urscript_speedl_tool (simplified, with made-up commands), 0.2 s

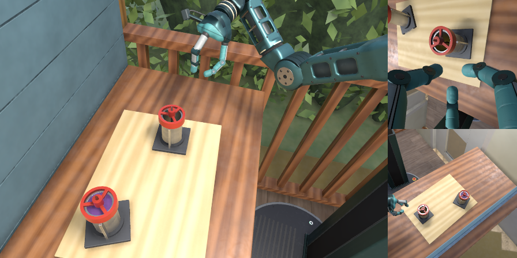R 45 468 642, -34 84 -43, 53 54 65, 34, tips 0 -25 153, 22 12 152, -22 13 152. Base. Camera 711, 5 75 65, 100 -6 0

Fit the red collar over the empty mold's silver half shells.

halt
